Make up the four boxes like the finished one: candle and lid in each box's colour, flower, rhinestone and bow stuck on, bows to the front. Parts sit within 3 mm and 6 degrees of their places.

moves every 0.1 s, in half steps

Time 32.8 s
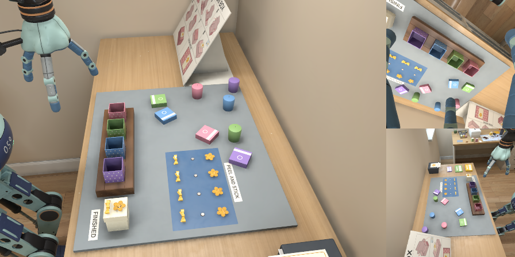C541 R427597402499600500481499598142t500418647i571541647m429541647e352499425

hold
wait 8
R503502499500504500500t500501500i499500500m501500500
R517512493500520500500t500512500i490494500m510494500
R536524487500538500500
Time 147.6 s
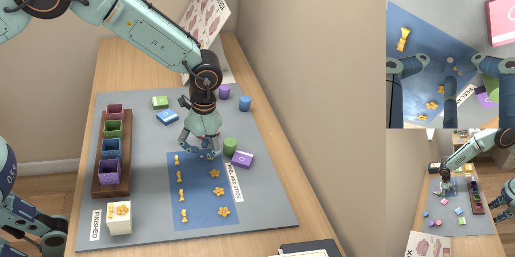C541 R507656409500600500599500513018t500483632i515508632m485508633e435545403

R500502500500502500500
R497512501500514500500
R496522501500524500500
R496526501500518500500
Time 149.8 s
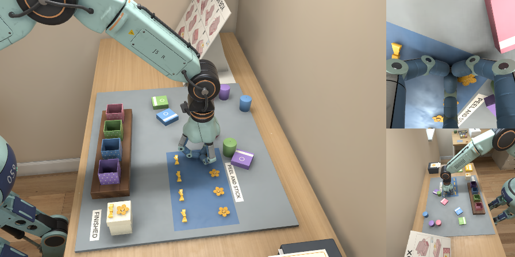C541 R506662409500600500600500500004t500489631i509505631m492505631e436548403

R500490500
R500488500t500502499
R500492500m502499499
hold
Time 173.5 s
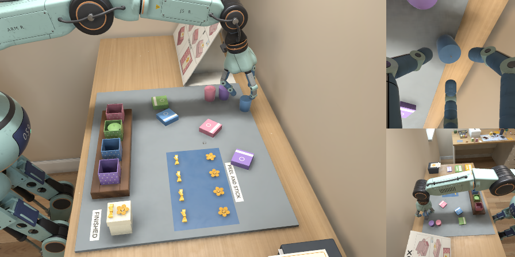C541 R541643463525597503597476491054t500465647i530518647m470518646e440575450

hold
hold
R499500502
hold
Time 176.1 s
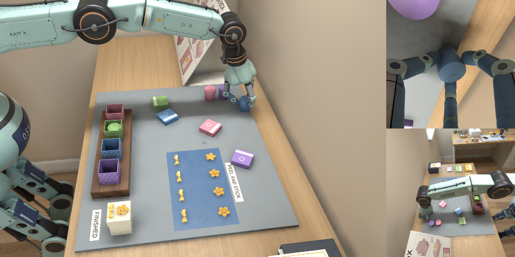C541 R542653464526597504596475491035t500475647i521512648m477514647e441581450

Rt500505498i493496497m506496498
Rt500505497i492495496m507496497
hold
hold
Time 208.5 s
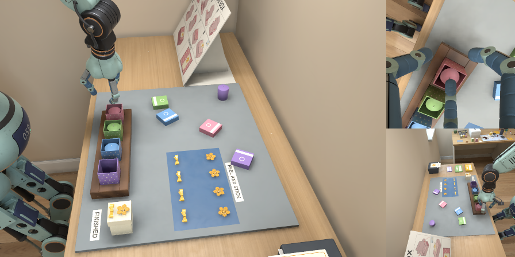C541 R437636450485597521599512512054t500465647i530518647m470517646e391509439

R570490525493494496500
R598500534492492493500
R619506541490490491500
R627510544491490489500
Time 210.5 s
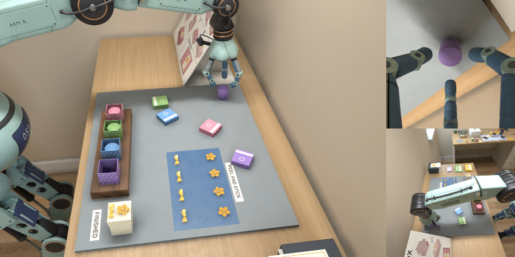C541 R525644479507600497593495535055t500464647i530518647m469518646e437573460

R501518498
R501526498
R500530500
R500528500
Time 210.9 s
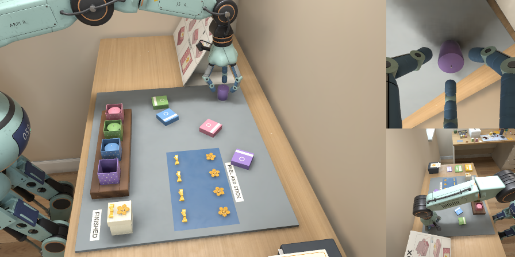C541 R526649479507600498593494535055t500464647i530518647m469518646e438574460

R500518500
R500508500
hold
hold
R500500500t500506500i495497500m504498500
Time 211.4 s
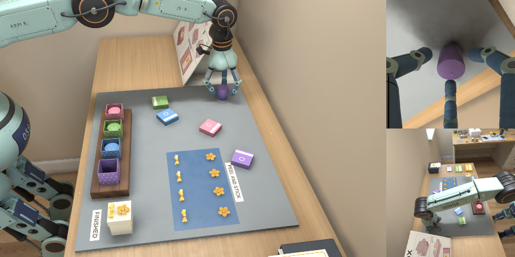C541 R526652479508600498593494535055t500464647i530518647m469518646e438575460

hold
Rt500506500m504498500
Rt500506500i495497500m504498500
Rt500506500i495497500m504498500
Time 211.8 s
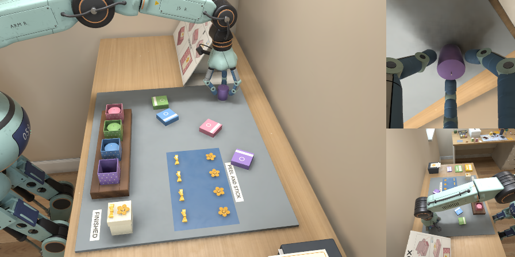C541 R526652479508600498593494535043t500471647i525515647m473515646e438575460

Rt500506500m504498500
Rt500506500i495497500m504498500
Rt500506500i495497500m504498500
Rt500502499i498499499m501499500
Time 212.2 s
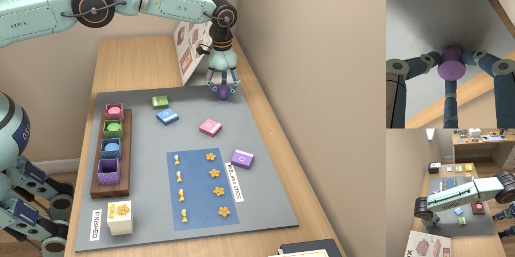C541 R526652479508600498593494535034t500477648i522513647m477514647e438575460

Rt500504498i494496497m505497498
Rt500506497i492495496m507495497
hold
hold
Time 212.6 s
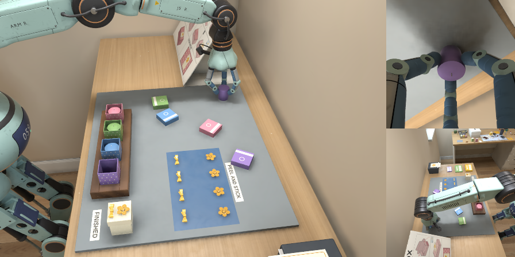C541 R526652479508600498593494535033t500477647i521512647m477513647e438575460

R497490497m507496497
R491480489i493496497
R473472462501494498500
R448468434500490500500
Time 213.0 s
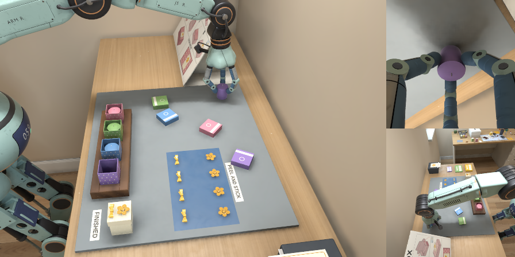C541 R523649475508600498593493537033t500477647i521512647m477513646e436565458

R427466413500488500500i494496498m506497498
R419474402499488502500i493495497
R417476399499488502500
R417476399499488502500
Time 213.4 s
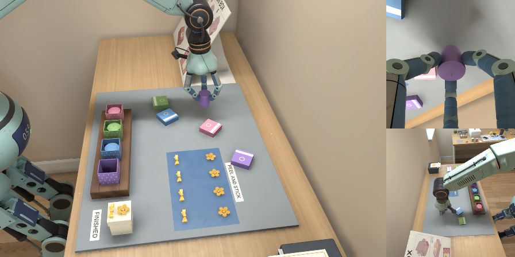C541 R506642455509600499589492545033t500477647i521512647m478513646e425539447

R416476397499488502500i493496497
R415476399499486504500
R417476399499486504500
R416476397499488502500
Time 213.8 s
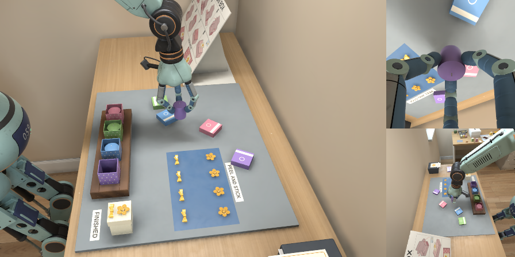C541 R488637433509600500584493554033t500477647i521512647m477513646e413524437

R417476399499488502500
R417476399499488502500
R418476397497486501500
R418476397497486503500
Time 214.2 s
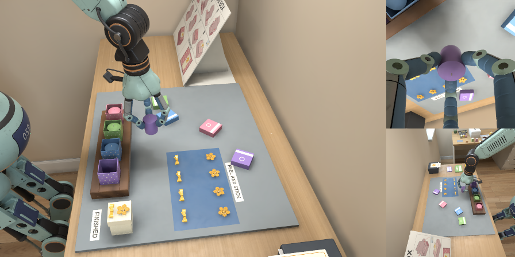C541 R472632414509600501579492561033t500477647i521512647m477513646e400514429

R417480399499488504500
R420486402499488502500
R434502417499490502500
R448516434499492502500
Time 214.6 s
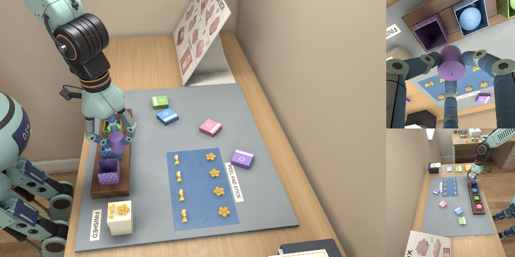C541 R453629391509600502572492569033t500477647i521512647m477513646e391510423

R471522461
R489520484497498501500
R497512497
R500506500
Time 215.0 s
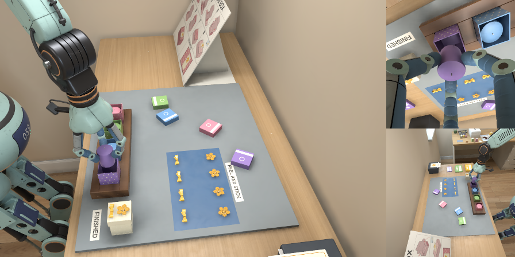C541 R449633386508600501571493570033t500477647i521512647m477513646e392511420

hold
hold
R497506501
R494514504499500502500
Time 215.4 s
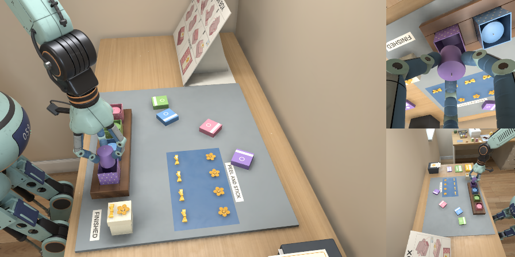C541 R449634386508600501571494570033t500477647i521512647m477513646e392511420

R495520503
R498524499
R500526500
R500526500
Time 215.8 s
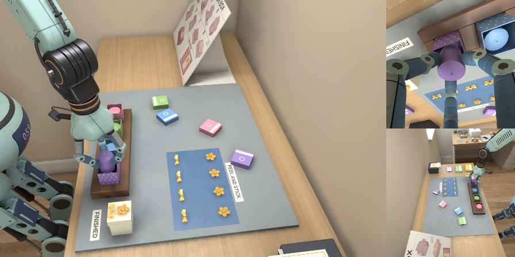C541 R448639386507600501571494570033t500477647i521512647m477513646e395513419

R500520500
R500512500
hold
hold
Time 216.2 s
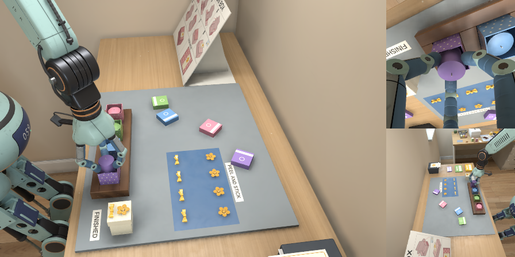C541 R448642386507600501571494570033t500477647i521512647m477513646e396514418

R500500500
hold
Rt500505498i495497498m505497498
Rt500502499i498499499m502499499
Rt500499500i501501500m499501500
Rt500497500i503501500m497502500
Rt500495500i504502500m496502500
Rt500490500i507504500m493504500
Rt500493500i505503500m496502500
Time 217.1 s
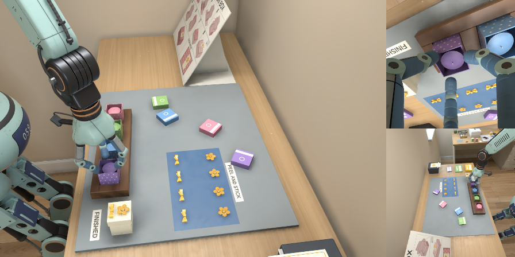C541 R448642386507600501571494570041t500473647i524514647m474515646e396514418

Ri503502500m499500500
hold
Rm501499500
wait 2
R504494506503530505500
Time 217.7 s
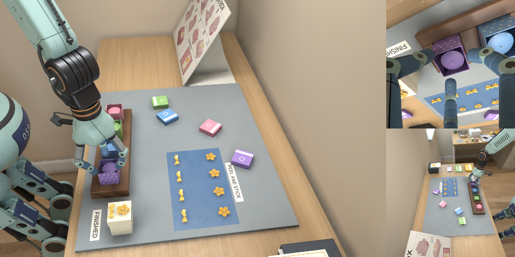C541 R448642386507600501571494570049t500468647i528516647m472516646e396514418

R510488509503558509500
R511490510505568510500
R511496512507568511500
R511498510510570509500
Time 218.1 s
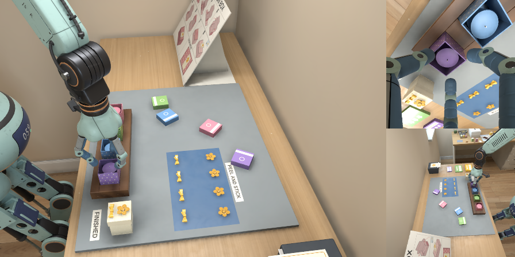C541 R450640388501600502593498536049t500467647i528516647m472516646e398515418

R510498509510570508500
R508496509510570508500
R510496509511570506500
R510498509513570504500
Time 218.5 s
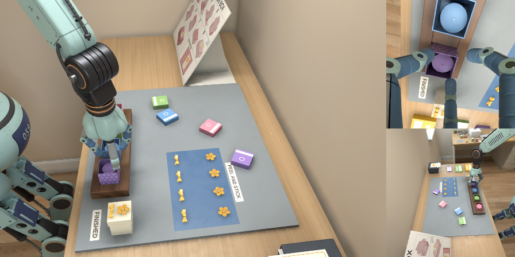C541 R452639391498600509599504485049t500467647i528516647m472516646e400517417

R508498509514568502500
R508496509513568500500
R507498511513568498500
R507502511513570498500
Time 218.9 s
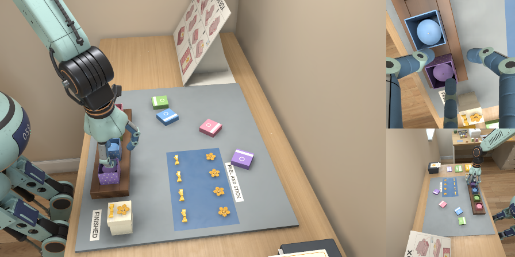C541 R454639393505598520574510433049t500467647i528516647m472516646e400517415

R506506508511564497500
R504514506508538496500
R501520503503512497500
R500518500500502500500
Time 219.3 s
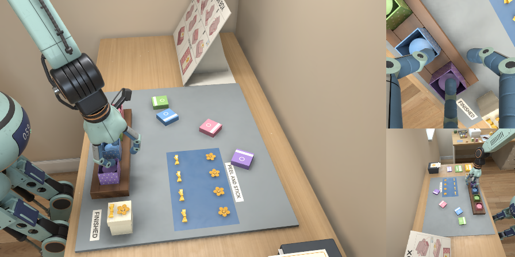C541 R455641395513596523550513415049t500467647i528516647m472516646e399517414

R501514498
R498508499
R498506499
R496504499m496503502
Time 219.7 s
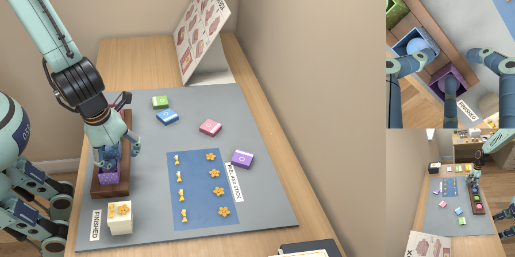C541 R455643394513597522550513414046t500467647i528516647m475514645e400518414

R497502497
R499494497m494504503
R498486499m493504503
R500476500m494503502
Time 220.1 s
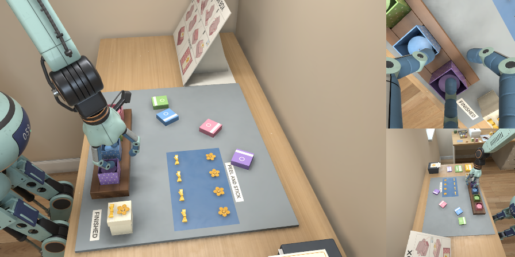C541 R455641394513597522550513414050t500467647i528516647m471517647e399517414

R500472500m499500500
R500480500m501499499
Rm502498499
Rm502499499
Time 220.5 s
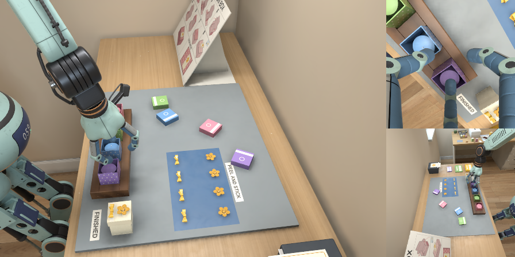C541 R455637394513597522550513414050t500467647i528516647m471517647e397515415

hold
R499500502
R491500514492500504500
R484502529485500508500
R476502541479500512500
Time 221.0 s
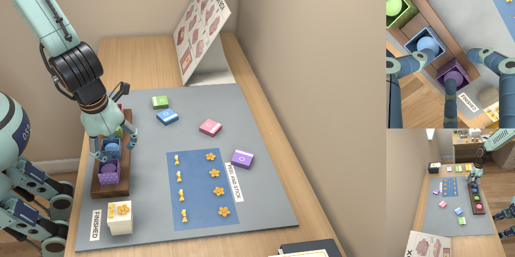C541 R453638397510598517550510414049t500467647i528516647m472516647e396514419

R473502544477500513500
R478502541477500511500
R483502532482500509500
R491502516492500506500
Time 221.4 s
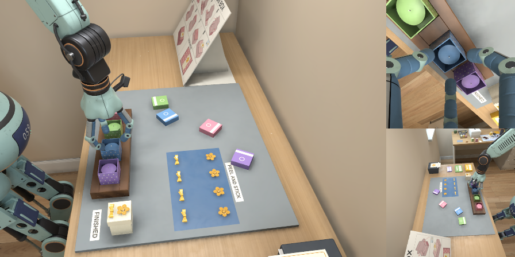C541 R448638405502600501549500413049t500467647i528516647m472516647e394511427

R497500503
R500500500499500502500
R500500500
hold
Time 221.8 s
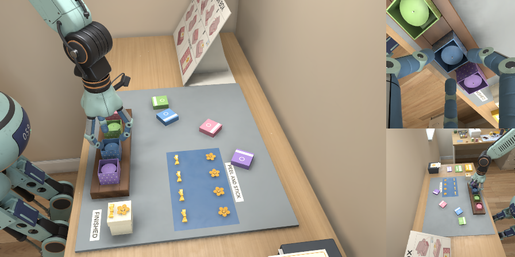C541 R447638405500600500549500413049t500467647i528516647m472516647e394511427

R501500498501504498500
R506496496506528496500
R513492494511556493500
R516496490511568491500
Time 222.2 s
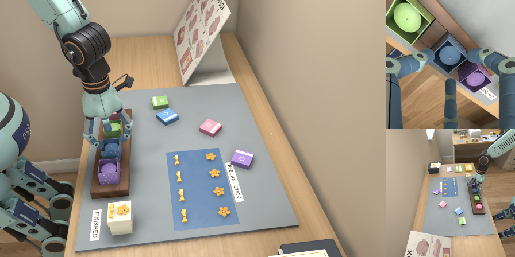C541 R449638405503600503530502405049t500467647i528516647m472516647e393511426

R516500490509570490500
R515502492508570488500
R515502492505570485500
R515502492502568486500
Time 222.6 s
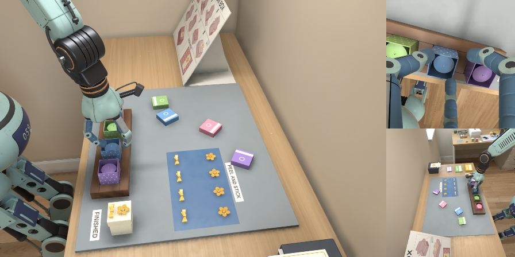C541 R452638403514599504478507403049t500467647i528516647m472516647e393510425

R515502492502568486500
R515506492502568486500
R515512494501564485500
R509518499499540491500
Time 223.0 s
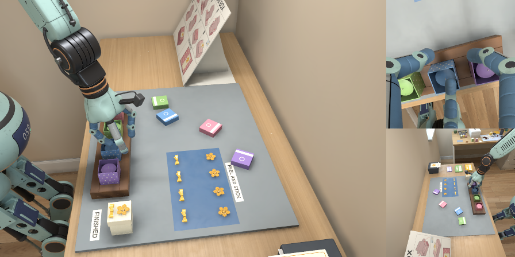C541 R456639401524597495435513425049t500467647i528516647m472516647e393510426

R504520501
R501516498
R500512500
R497508501
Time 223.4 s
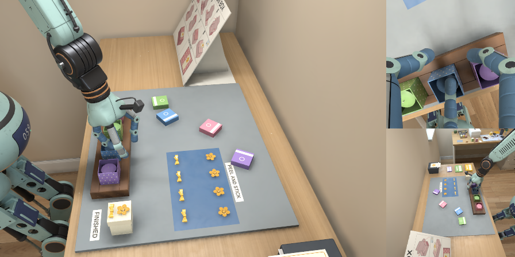C541 R456642401525597493430513429048t500467647i528516647m473515646e395512426

R497506503
R497504503m496502502
R497502503
R497494503m494503503
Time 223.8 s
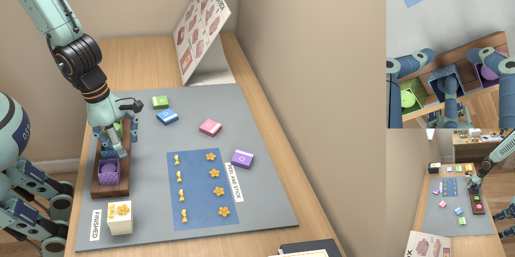C541 R456643401525597493430513429046t500467647i528516647m476514645e395512426

R497486503m493503503
R499476502
R500470500m499500500
R500480500m502499499
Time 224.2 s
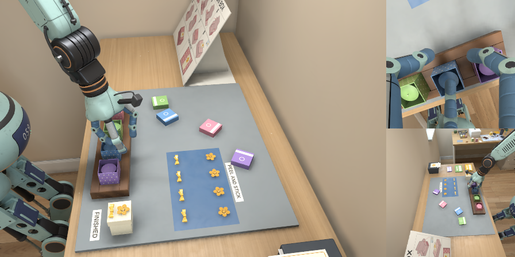C541 R456638401525597493431513429051t500467647i528516647m470517648e391509428

hold
hold
R490496524502500507500
R477494549505500516500
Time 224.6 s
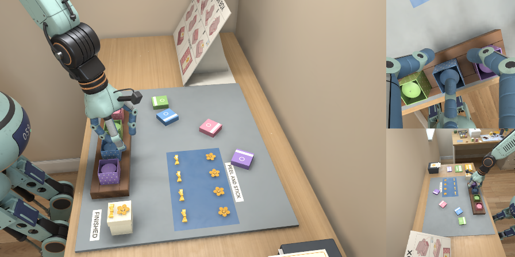C541 R455637403523597494430512429049t500467647i528516647m472516647e390509429

R469492568506500521500
R467492575506500525500
R468498572506500525500
R471508562506500521500
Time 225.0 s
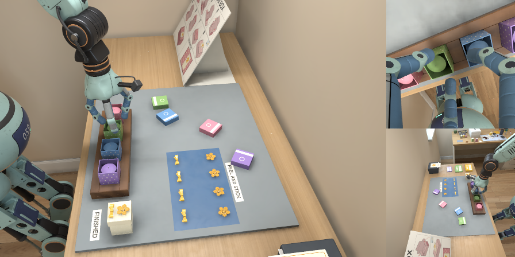C541 R447636419506600498429503430049t500467647i528516647m472516647e389508434

R483514539504500514500
R492514518
hold
R500502500502500501500
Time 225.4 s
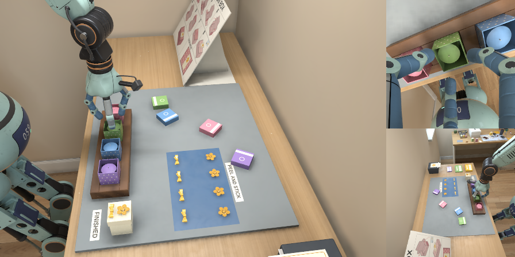C541 R445638424500600499429500430049t500467647i528516647m472516647e391509435

hold
hold
R503498511510510501500
R505494525520520504500
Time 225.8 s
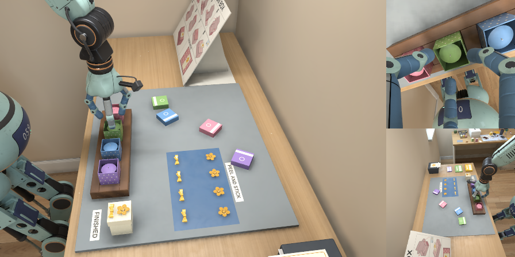C541 R445638425500600503427502432049t500467647i528516647m472516647e391509434

R506496527522522505500
R506502527522522503500
R505508529525524502500
R504514527523522501500
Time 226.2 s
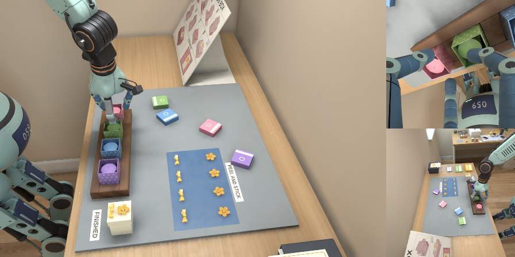C541 R446638431499598517418509444049t500467647i528516647m472516647e393510433

R501518515515514501500
R501520504
R500518500
R499514502
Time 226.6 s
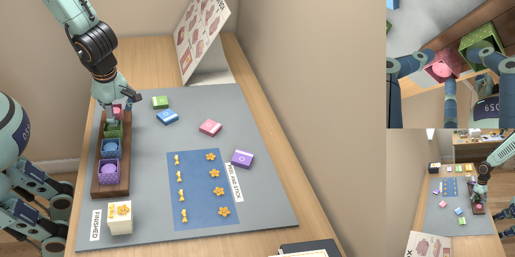C541 R447642434500597526413513452049t500467647i527516646m472516647e397512431

R498508499
R497506497
R497504495
R497502497i505503502
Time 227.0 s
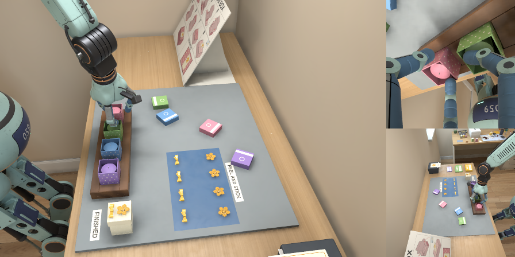C541 R446643434500597526413513452046t500467647i524514645m472516647e397512431

R499494497i506504502
R499486497i507505503
R500476500i506504502
R500470500i501500500
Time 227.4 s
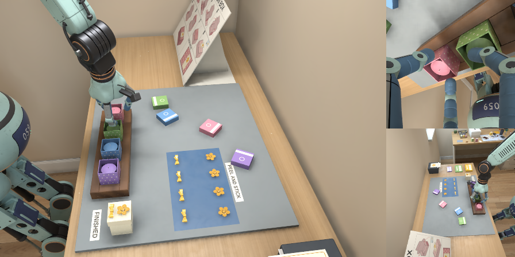C541 R446640433500597526413513452051t500467647i530518648m472516647e395511431

R500480500i498499499
R500494500
hold
hold
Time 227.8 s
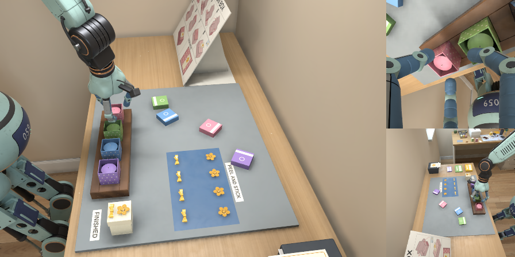C541 R446637433500597526413513452050t500467647i529517647m472516647e393510432

R499490502492500499500
R499480502481500500500
R499472504475500500500
R501470504473500499500
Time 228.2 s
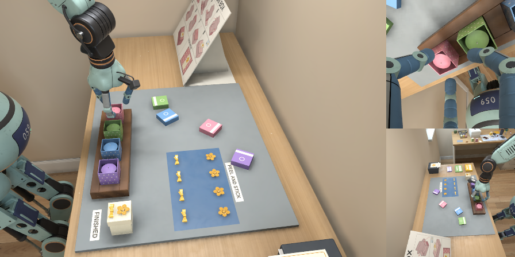C541 R446634433500599515413507451050t500467647i529517647m472516647e389508435

R501474504475500500500
R501480503481500500500
R502488501489500501500
hold
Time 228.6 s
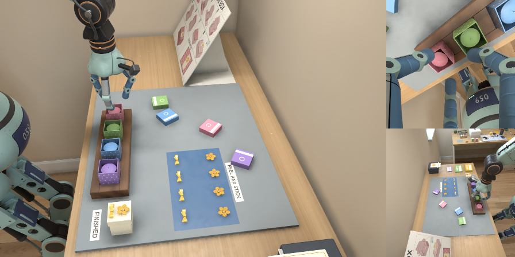C541 R446629433500600500413500451050t500467647i529517647m472516647e385506438

hold
hold
B500499500
B500495500
B499489500
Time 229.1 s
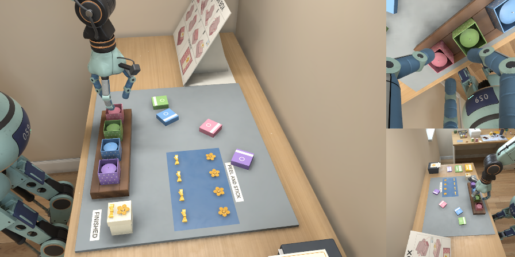C541 R446629433500600500413500451050t500467647i529517647m472516647e385506438

B498483500
B498477500
B498472501
B498469501
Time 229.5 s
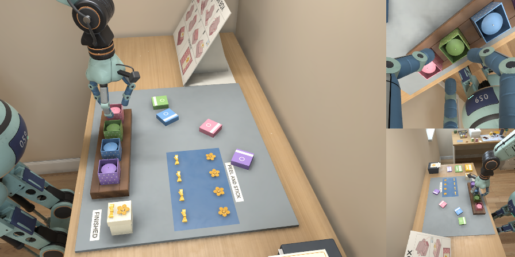C541 R447629425500600500413500451050t500467647i529517647m472516647e386506428

B497467500
B497465500
B497465500
B497464501
